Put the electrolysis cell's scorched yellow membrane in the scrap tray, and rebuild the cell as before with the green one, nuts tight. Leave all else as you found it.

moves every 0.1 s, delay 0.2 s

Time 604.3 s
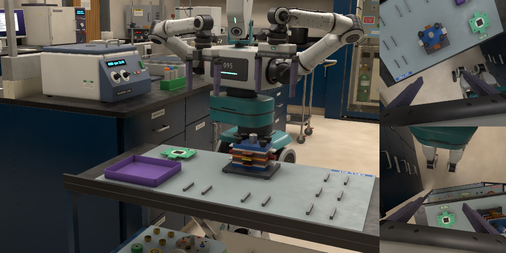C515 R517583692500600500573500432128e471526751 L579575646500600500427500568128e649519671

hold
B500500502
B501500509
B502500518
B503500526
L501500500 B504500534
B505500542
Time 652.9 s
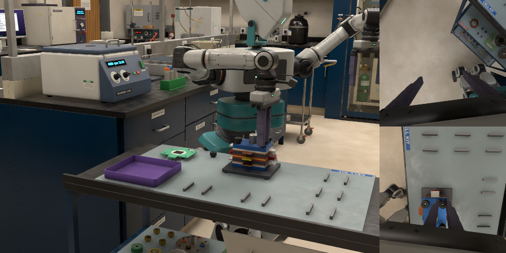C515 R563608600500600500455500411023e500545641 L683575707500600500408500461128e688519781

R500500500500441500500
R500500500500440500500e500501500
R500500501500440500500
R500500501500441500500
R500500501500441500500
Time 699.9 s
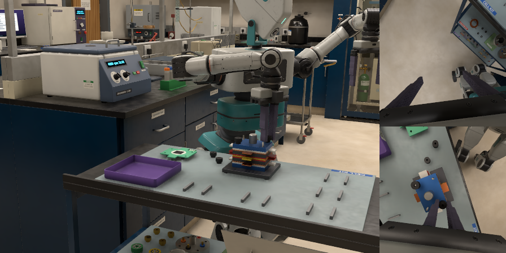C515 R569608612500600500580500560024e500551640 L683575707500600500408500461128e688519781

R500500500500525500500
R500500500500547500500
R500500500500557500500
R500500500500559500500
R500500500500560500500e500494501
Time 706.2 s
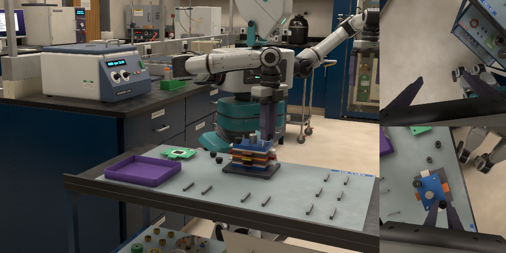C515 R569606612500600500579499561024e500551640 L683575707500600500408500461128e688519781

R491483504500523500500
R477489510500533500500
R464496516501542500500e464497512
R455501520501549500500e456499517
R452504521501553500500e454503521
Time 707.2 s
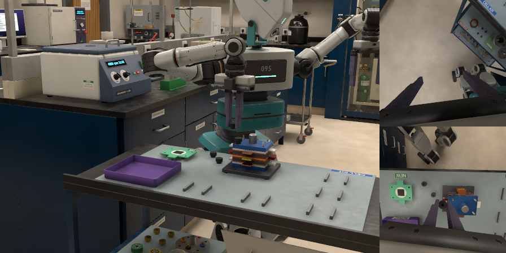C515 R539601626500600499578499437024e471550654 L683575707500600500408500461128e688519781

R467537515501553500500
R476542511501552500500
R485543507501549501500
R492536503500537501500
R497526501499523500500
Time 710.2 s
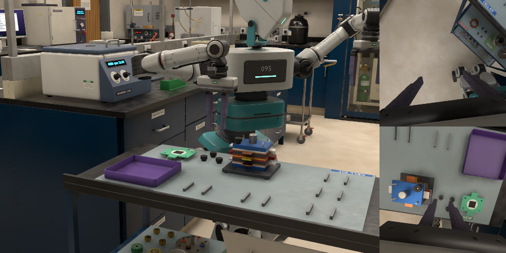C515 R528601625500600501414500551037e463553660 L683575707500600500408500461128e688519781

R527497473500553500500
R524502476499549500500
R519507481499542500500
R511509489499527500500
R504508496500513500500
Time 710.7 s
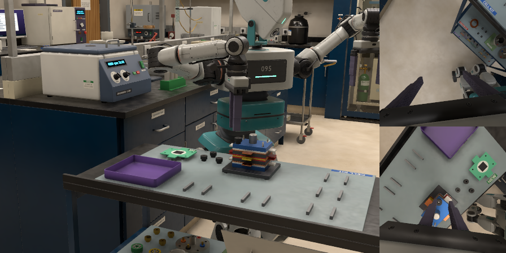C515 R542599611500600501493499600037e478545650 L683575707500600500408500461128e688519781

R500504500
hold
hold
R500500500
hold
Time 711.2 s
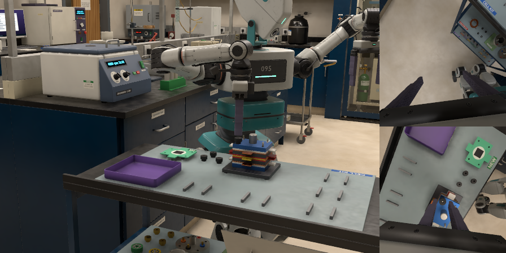C515 R544601609500600501512499599037e481546648 L683575707500600500408500461128e688519781

hold
R500509500
R500518500
R500518500499501500500
R500513500
R500507500
hold
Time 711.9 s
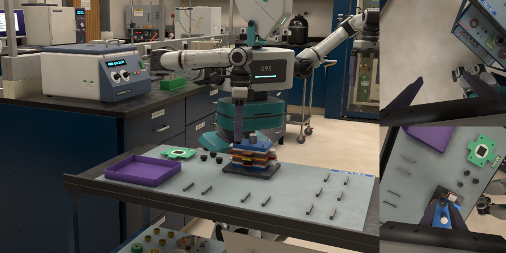C515 R544607609500600500512500599037e480548648 L683575707500600500408500461128e688519781

hold
R500500500500500500477
hold
hold
hold
hold
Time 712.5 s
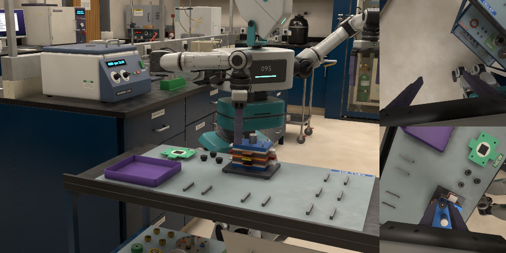C515 R544609609500600500513500599026e480549648 L683575707500600500408500461128e688519781

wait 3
R500500500500475500500
R500500500500450500500e500500500
R500500500500441500500
R500500500500440500500
R500500500500440500500
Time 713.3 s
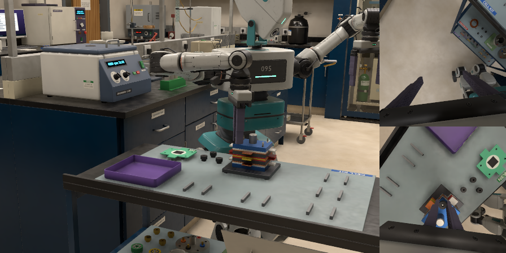C515 R544609609500600500476500597022e480549648 L683575707500600500408500461128e688519781

R500500500500440500500
R500500500500440500500e500500500
R500500500500441500500
R500500500499441500500
R500500500499440500500
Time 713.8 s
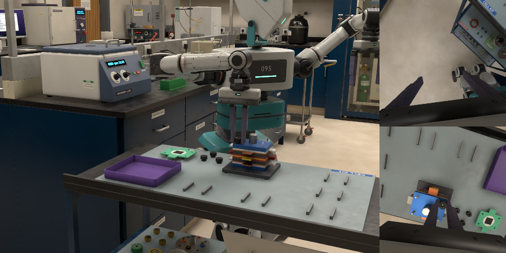C515 R544609609500600500402500520022e480550648 L683575707500600500408500461128e688519781

R500500500500440500500
R499500500500440500500e500500500
R499500500500441500500
R499500500500441500500
R499500500499441500500
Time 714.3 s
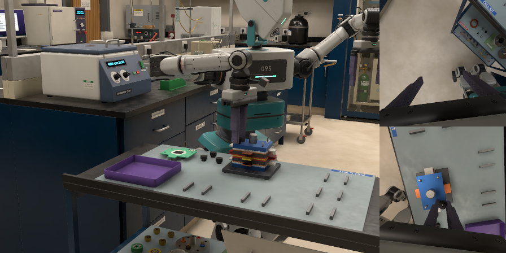C515 R544609609500600500439500421022e480552647 L683575707500600500408500461128e688519781

R499500500499440500500
R499500500499440501500e500500500
R499500500499441501500
R499500500499441500500
R499500500499441500500
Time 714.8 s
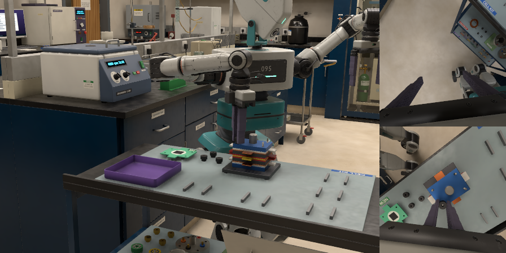C515 R544609609501600500545500411022e480553647 L683575707500600500408500461128e688519781

R499500500499441500500e500500500
R499500499499440500500
R500500499499440500500
R500500499499445500511
R500500499499466500500
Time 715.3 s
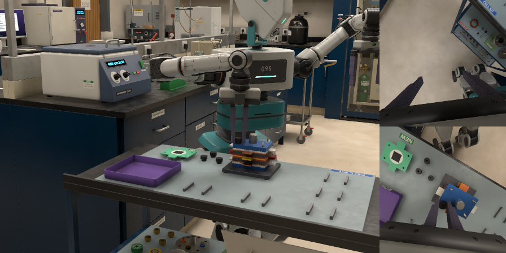C515 R544609609500600501600500502022e480554647 L683575707500600500408500461128e688519781

R500500500499488500500
hold
hold
hold
R500500500500504500500
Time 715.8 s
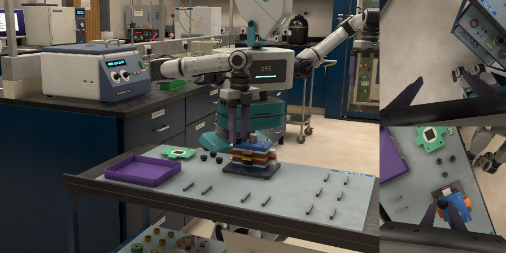C515 R544609609500600500585500552033e480555647 L683575707500600500408500461128e688519781

R500500500500525500500
R500500500500547500500e501495500
R500500500500557500500
R500499500500559499500
R500500500500559499500
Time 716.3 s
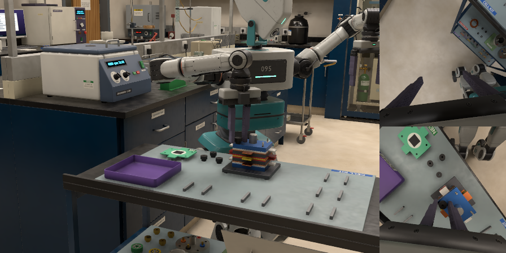C515 R544609609500600500598500518033e480554647 L683575707500600500408500461128e688519781

R500500500500559500500e499498501
R500500500500560500500
R500500500500560500500
R500500500500559499500e501496500
R500500500500559499500
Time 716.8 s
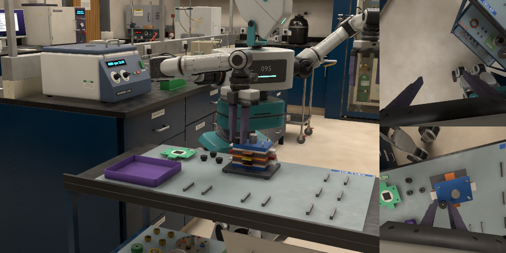C515 R544609609500600500559500419033e480553647 L683575707500600500408500461128e688519781

R500500500500559499500
R500500500501559500500
R500500500501559500500e500495501
R500500500500560500500
R500500500499560500500
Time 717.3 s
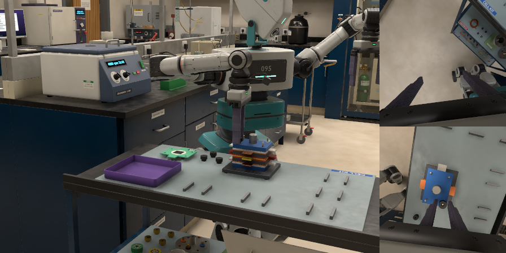C515 R544609609500600500453500412033e480552647 L683575707500600500408500461128e688519781

R500500500500559500500
R500500500500559500500
R500500500500559500500e500495501
R500500500500559500500
R500499500500559499500
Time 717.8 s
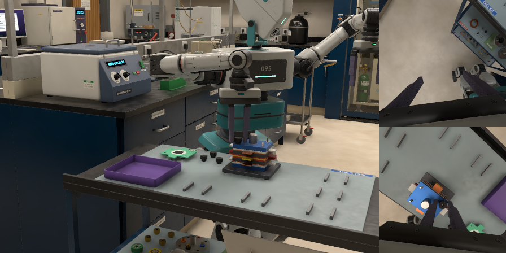C515 R544609609500600500400500504033e480551647 L683575707500600500408500461128e688519781

R500500500500559499500
R500500500500560500500
R500500500501560500500e502495500
R500500500501555500481
R500500500500534500500
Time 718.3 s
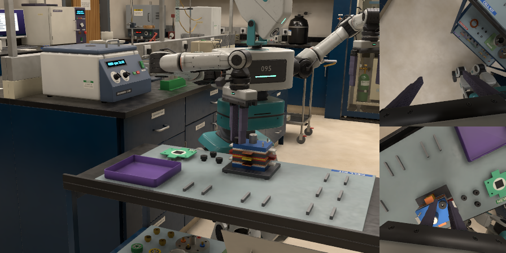C515 R544609609500600499460501592033e480549648 L683575707500600500408500461128e688519781

R500500500500512500500
hold
R500500500
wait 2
R500500500500475500500
R500500500500450500500
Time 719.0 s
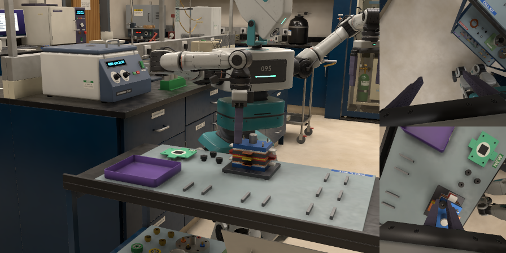C515 R544609609500600500512500599023e480548648 L683575707500600500408500461128e688519781

R500500500500442500500
R500500500500441500500e500500500
R500500500500441500500
R500500500500441500500
R500500500499440500500
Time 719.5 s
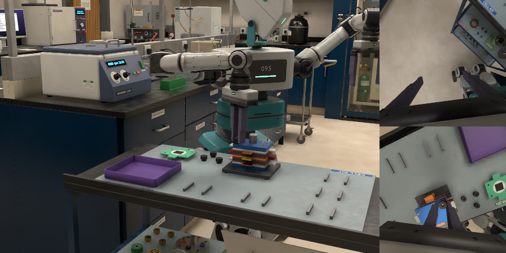C515 R544609609500600500436500577023e480549648 L683575707500600500408500461128e688519781

R500500500499440500500
R500500500500441500500e500500500
R500500500500441500500
R500500500500441500500
R500500500500440500500
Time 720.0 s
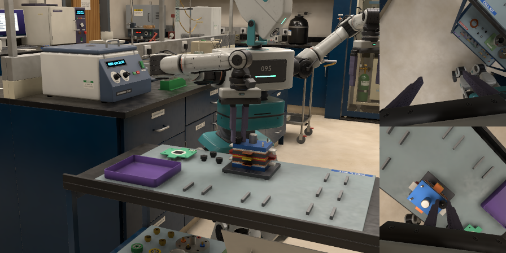C515 R544608609500600500403500476023e480551647 L683575707500600500408500461128e688519781

R500500500500440500500
R500500500500441500500e500500500
R500500500500441500500
R500500500499441500500
R500500500499441500500
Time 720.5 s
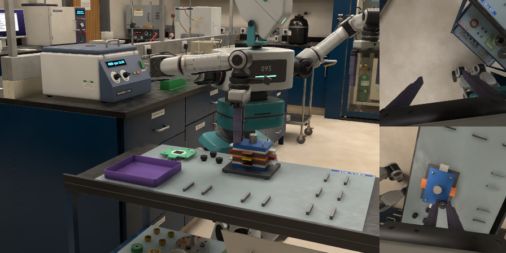C515 R544608609500600500479500402023e480552647 L683575707500600500408500461128e688519781

R500500500500440500500
R500500500500440500500e500500500
R500500500500441500500
R500500500500441500500
R500500500500440500500
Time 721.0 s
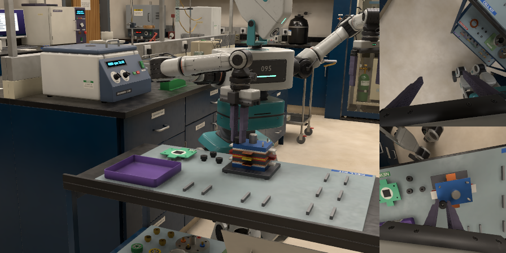C515 R544608609500600500579500439023e480553647 L683575707500600500408500461128e688519781

R500500500500440500500
R500500500500445500511e499498501
R500500500500466500500
R500500500500488500500
hold
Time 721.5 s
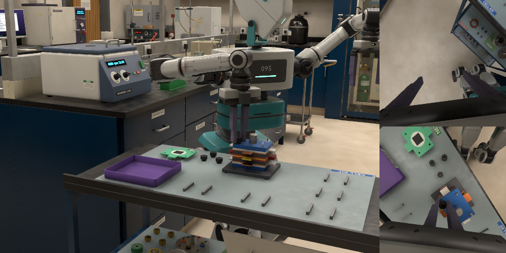C515 R544608609500600500590500543023e480554647 L683575707500600500408500461128e688519781

R500500500500504500500
R500500500500525500500
R500500500500547500500
R500500500500558500500
R500500500500559500500
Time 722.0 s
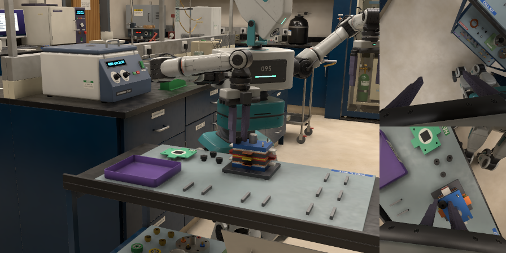C515 R544608609500600500592500538034e480554647 L683575707500600500408500461128e688519781

R500500500500559500500
R500500500500560500500e499497501
R500500500500560500500
R500500500500559500500
R500500500500559500500e499497501
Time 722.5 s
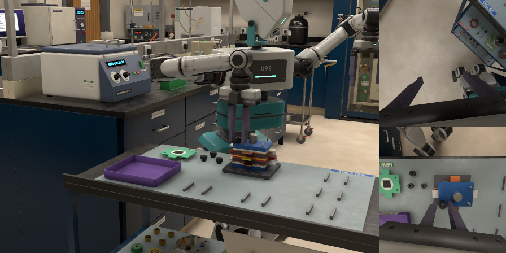C515 R544608609500600500576500434034e480553647 L683575707500600500408500461128e688519781

R500500500500559500500
R500499500500559500500
R500500500500559500500
R500500500500559500500e500495501
R500500500500560500500
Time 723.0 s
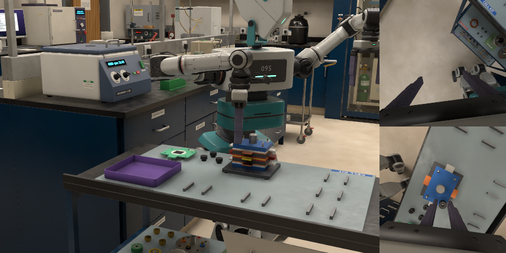C515 R544608609500600500474500403034e480552647 L683575707500600500408500461128e688519781

R500499500499560500500
R500500500500559500500
R500500500500559500500
R500501500500559500500e500495501
R500500500500559500500
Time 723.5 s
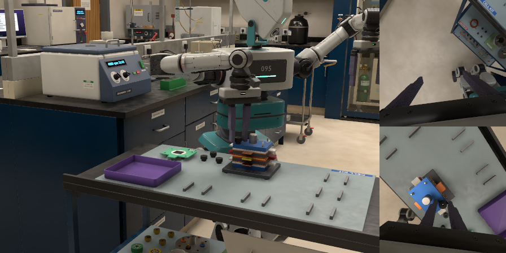C515 R544608609500600500402500482034e480551647 L683575707500600500408500461128e688519781

R500499500500559500500
R500500500500560500500
R500500500500560500500
R500500500500559500500e500496501
R500500500500555500481
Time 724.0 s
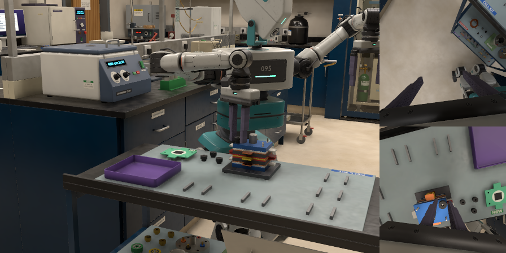C515 R544608609500600500441500581034e480549648 L683575707500600500408500461128e688519781

R500500500500534500500
R500500500500512500500
hold
hold
hold
